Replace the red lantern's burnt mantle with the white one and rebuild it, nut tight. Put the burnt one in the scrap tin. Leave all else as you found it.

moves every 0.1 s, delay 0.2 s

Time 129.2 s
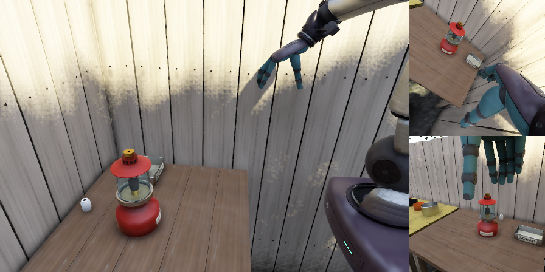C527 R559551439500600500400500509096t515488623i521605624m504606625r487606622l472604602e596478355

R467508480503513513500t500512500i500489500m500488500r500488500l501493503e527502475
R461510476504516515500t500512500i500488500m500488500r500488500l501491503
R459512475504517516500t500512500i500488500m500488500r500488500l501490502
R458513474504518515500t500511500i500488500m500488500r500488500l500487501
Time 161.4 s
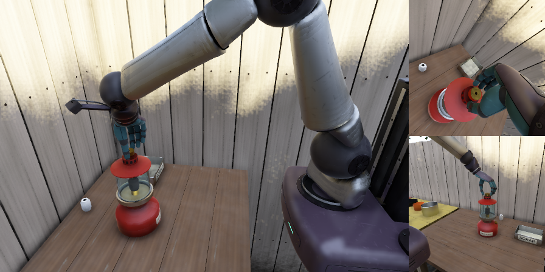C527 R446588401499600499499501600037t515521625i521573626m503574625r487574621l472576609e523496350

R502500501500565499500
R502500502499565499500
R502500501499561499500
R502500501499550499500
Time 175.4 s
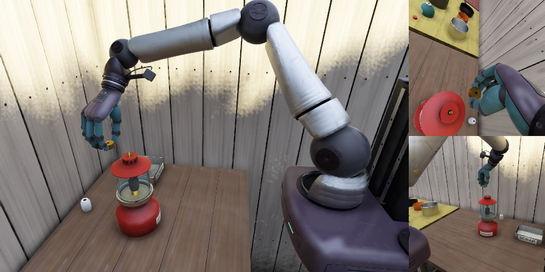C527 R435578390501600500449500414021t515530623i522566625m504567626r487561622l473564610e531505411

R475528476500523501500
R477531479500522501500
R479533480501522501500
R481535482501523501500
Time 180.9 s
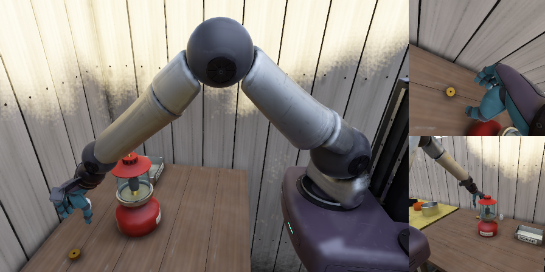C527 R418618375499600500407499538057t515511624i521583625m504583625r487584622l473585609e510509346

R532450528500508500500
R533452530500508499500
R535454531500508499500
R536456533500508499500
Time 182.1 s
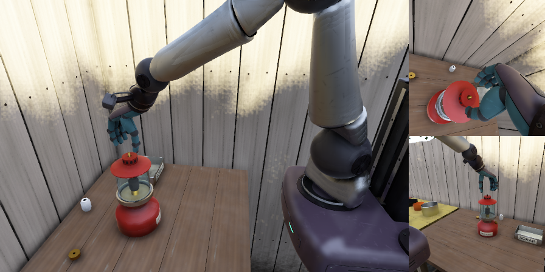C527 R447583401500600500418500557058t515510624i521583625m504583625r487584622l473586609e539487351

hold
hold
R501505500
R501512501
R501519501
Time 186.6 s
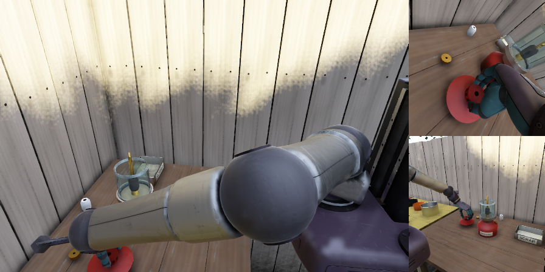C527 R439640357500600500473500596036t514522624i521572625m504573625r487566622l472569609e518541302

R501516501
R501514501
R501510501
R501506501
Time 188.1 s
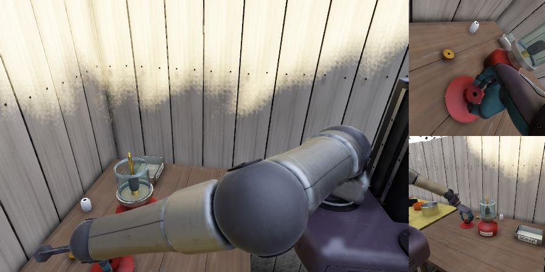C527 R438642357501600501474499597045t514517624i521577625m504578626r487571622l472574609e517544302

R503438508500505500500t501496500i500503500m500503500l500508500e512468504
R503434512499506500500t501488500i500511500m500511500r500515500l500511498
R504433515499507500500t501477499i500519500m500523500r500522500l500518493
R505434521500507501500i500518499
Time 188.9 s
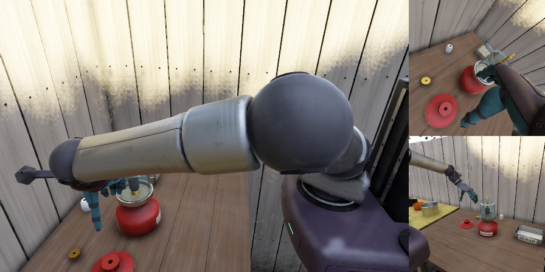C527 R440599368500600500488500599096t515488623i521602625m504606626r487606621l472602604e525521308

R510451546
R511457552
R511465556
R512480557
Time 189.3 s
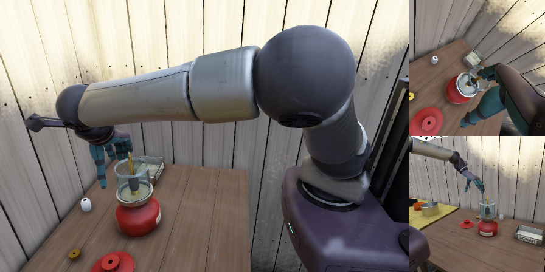C527 R443584382500600500491500600096t515488623i521606624m504606626r488607621l472605602e526511316

R511495553e490494521
R509508538e489501513
R505514522e490505506
R503512509e493504502
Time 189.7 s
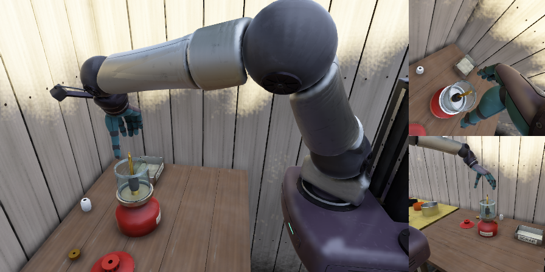C527 R446580400500600500491500600096t515488623i521606624m504606626r488607621l472605602e523508324

R502506504e496503500
hold
hold
hold
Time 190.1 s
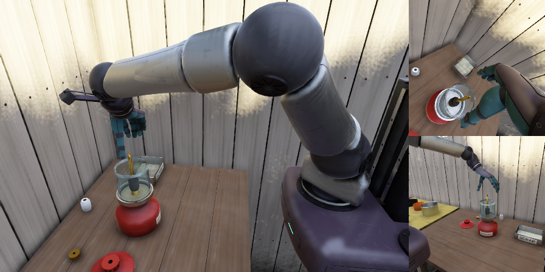C527 R446583402500600501491499600096t515488623i521606624m504606626r488607621l472605602e522509324

hold
Rt500497499i500504498m500502499
Rt499489494i500513493m500509495r500504498l500502499
Rt500481489i500520488m500513492r500513493l500507495
Rt500481486i500518486m501519486r500516489l499513489
Rt499487489i500512489m501513490r500515488l499515487
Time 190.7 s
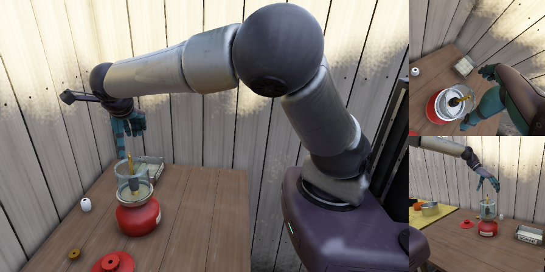C527 R446583402500600501491499600096t515473615i521622615m503617619r487615617l472609599e522509324

Rt498493493m500511491
Rr500508493
Rt501499499r500505496l499505494
R501501501t502504504i500494505m500493506r500495505l501494506
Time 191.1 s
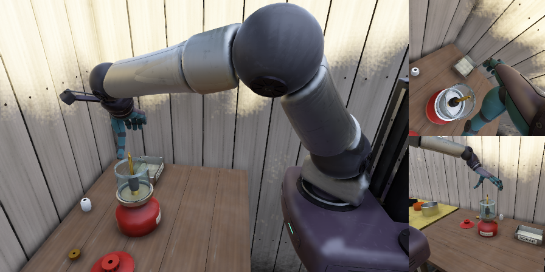C527 R446583402500600501491499600096t514464607i521630607m504630609r487628607l471621588e522509324

R501509501t501512510i500488510m500488510r500489509l502489511
R501518501t500512509i500488509m500488509r500488509l501489510
R501527501499499500500t500510507i500488509m500488508r500489508l500495504
R501532501499498500500t500506503i500495503m500495503r500496503l500498502
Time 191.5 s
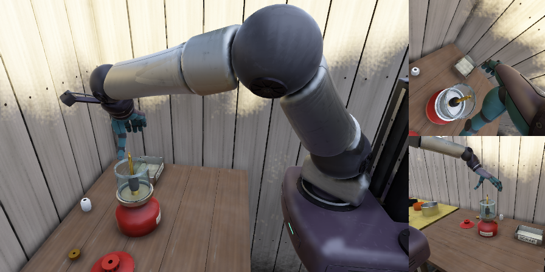C527 R446587402500600501491499600096t515475616i521618616m504618618r487618614l472611597e521510324

R502534501t500504502i500495503m500496503r500496503
R502535501500498500500t500503502i500492505m500492505r500492505l500494504
R501531501t500505503i500490506m500488505r500488505l500491506
R501526500t500508504i500487504m500487502r500487503l500489507
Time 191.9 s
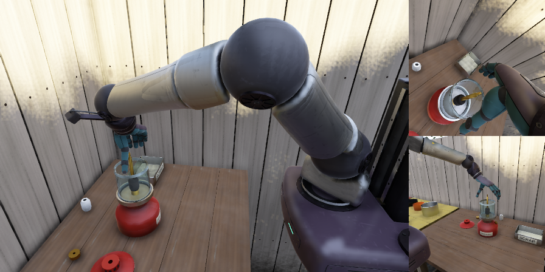C527 R446597402501600500489500599096t515480619i521612621m504612623r488613619l472609599e517513324

R501517501500501501500t500509504i500487502m500488500r500488501
R502509501500503501500t500511503i500493500m500495500r500495500l501493503
Rt500504501i500501500m500494500r500496500l501498501
R501502501500502500500t501506501i500497501m500498500r500495500l500497501
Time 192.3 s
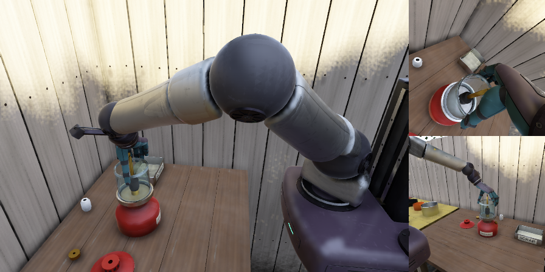C527 R446604402500600500490500599095t514488623i521598625m504599625r488598622l472596606e515517323

Rt501510503i499491502m500495501l500498501
Rt501516504i499488502m500495501
Rm500494501
Rt501522505i500486501m500490500r500495500l500495502
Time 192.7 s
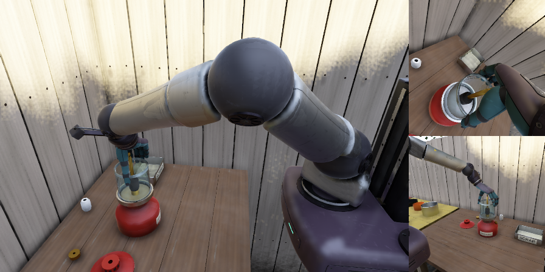C527 R446604402500600500491500600095t514488623i521597625m504598625r488593622l472595607e514517323

R502496501r500498500
R502487501m500491500
R501472501
R501454501
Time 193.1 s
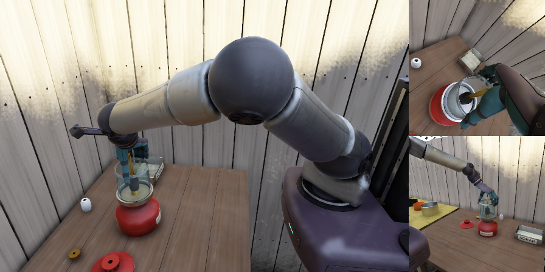C527 R446603402500600500491500600095t515487623i522597625m504597625r487593622l472590609e515517323

R501440501
R501433500
R502433501
R501437501
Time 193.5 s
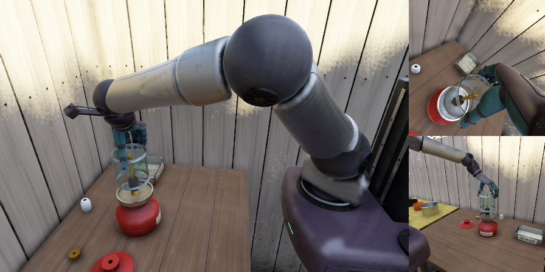C527 R446583402500600500491500600095t515487623i522597625m504597625r487593622l472590609e521509324

R503446503
R506457506500502500500
R514473513500504500500e506493504
R525490523500506500500e504495503
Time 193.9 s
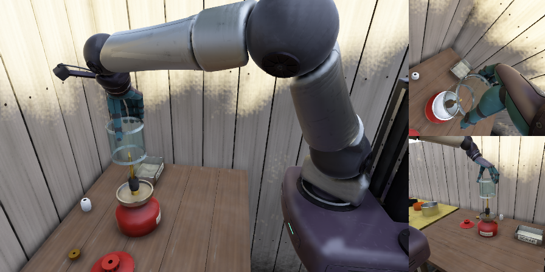C527 R447566402500600500491500600095t515487623i522597625m504597625r487593622l472590609e526503327

R534509532500508500500
R540524537500510500500t499522505i499487501
R540535538500511500500
R539543536500512500500
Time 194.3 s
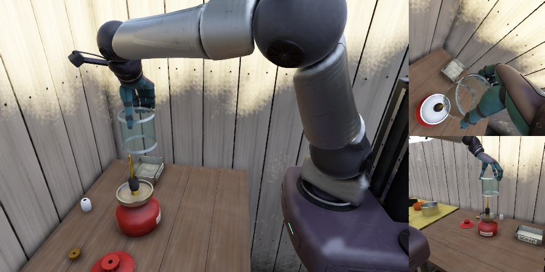C527 R456567412500600500500500600095t515487623i521597625m504597625r487593622l472590609e527501328

R536548534500513500500
R534552531500513500500
R531554529501513500500
R528557525500513500500
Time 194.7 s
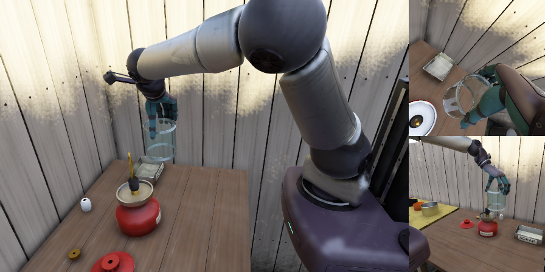C527 R469583424500600500515500599096t515487622i521597625m504597625r487593622l472590609e521505331

R524560522500513500500
R520562518500512500500
R516562515501511500500
R512560511501511500500
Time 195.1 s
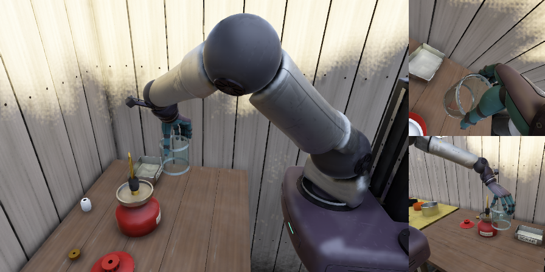C527 R477607432500600500532500595096t515487622i521597625m504597625r487593622l472590609e510514334

R509553507500509500500
R505540503500506500500t498522505m501491500r501499500
R503525501500504500500
hold
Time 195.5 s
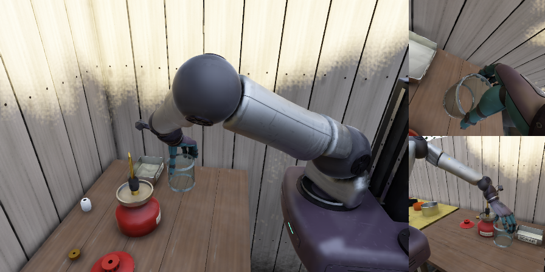C527 R480623435501600501540499591096t515487622i521597625m504598625r487593622l472590609e501526338

hold
R501500501
hold
hold
R501504501
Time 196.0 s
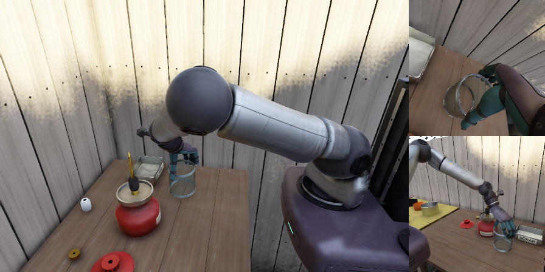C527 R480627435501600501542499591096t514486622i521597625m504598625r488593622l472590609e499529338

R501510501499500501500t501522505
R500515501
R500516501498500500500
R501514501
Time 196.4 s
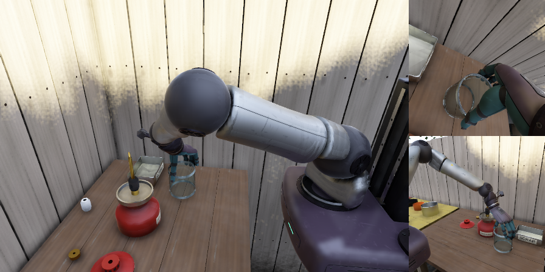C527 R480630435500600500542500591095t515487623i521597625m504598625r488593622l472590609e498530339

R501510501
R501506501
hold
hold
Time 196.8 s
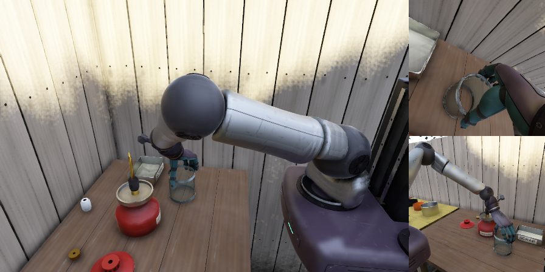C527 R480634435501600499542501591095t515488623i521597625m504598625r488593622l472590609e497532341

hold
Rt499516504i499489501m500493500
R501499500t500505501i500496500m500498500r500499500
R501495500t500499500i500501500m500501500r500501500l500501500
R501490500t500497498i500503500m500503500r500504500l500503499
R501481500t500495497i500503501m500505500r500506500l500505498
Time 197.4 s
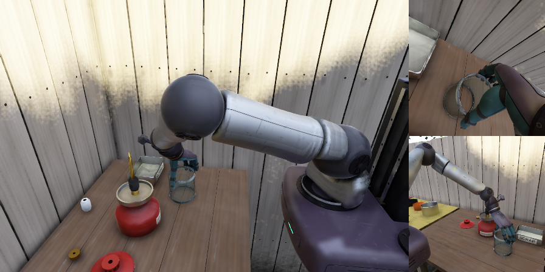C527 R480634435501600499542501591096t515487623i522598625m504598625r488593622l472590609e497532341

R501475499500499501500t499491494i500514495m500514496r500517497l499517491
R501469496501499503500t500495498i500512496m500512497r500516497l500515492
R500466489503498506500t500504502i499491501m500491501r500492500l500499500
R498463476505496509500t500509505i499489504m500489503r500490502l500489505
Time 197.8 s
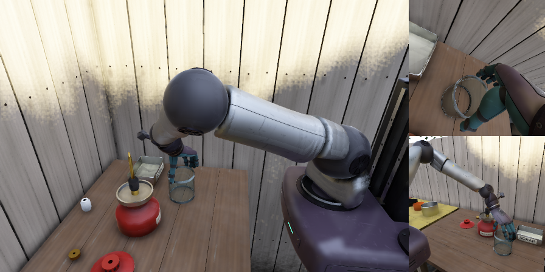C527 R480628435500600499542501591096t515480618i522607623m504608623r488606621l472599605e500527339

R495461463506495512500t500509504m500490502r500490501l500489505
R492464452506494514500t500513503i500491500m500488500r500487500l500487502
R489468446506494516500t500512502i500488500m500488500l500488500
R485475444506493516500t500509501i500489500m500488500r500488500
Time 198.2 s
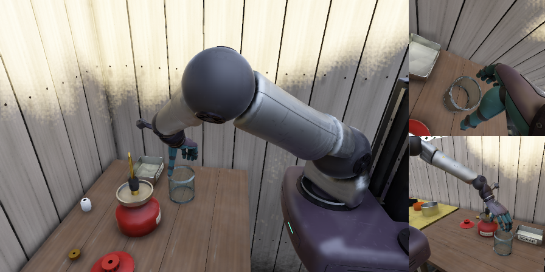C527 R478615426488599504537500593096t515488623i521599626m504599625r488598621l473590609e512518326

R481481444506493516500t500512500i500488500m500488500r500488500
R475489450505494515500t500511500i500488500m500489500r500495500
R471496459504495513500t500511500i500496500m500495500r500495500
R473503475503497510500t500511500i500496500m500496500r500497500
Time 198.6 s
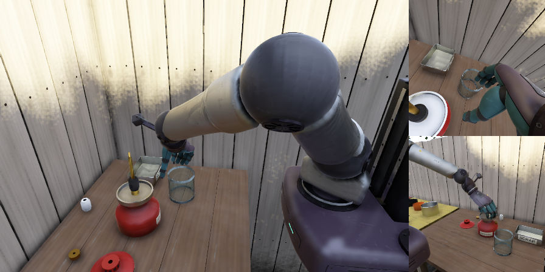C527 R471606404467594510529500596060t515505625i521580625m504580625r488580621l473579609e528517309

R479506489502498506500t500502500m500499500
R488505498t501506500i500493500m500496500
R495502501500499502500t500501500i500499500m499500500
Rt500508499i500497499m500498500
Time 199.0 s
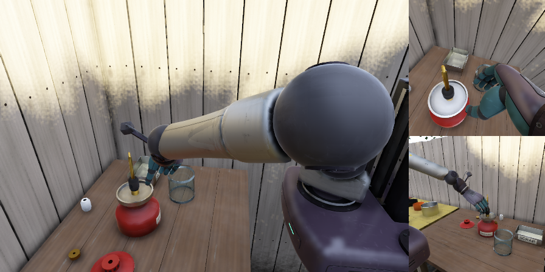C527 R462607398459590512526499596049t515513625i521577625m504577625r488577621l473579609e529522304

Rt500502500i500502500m500501500
hold
hold
R496503502
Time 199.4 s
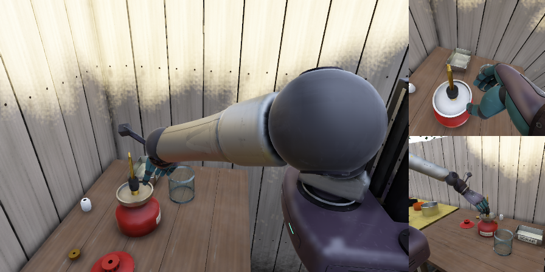C527 R462607398457590511526500597043t515518624i521575625m504576625r488577621l473579609e529522304

R490507504
R483511506
R479512507
R477513508
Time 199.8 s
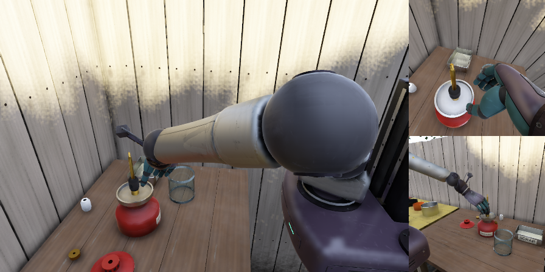C527 R458609398458590511526500597044t515517625i521576625m504576625r488577621l473579609e526524305

R477513508t500506500i500494500m500494500r500494500l500493500
R480512507t500513500i500488500m500488500r500488500l500487500
R485509505i500487500m500488500r500488500l500487500
R491505503t500502500i500498500m500499500r500494500l500495500
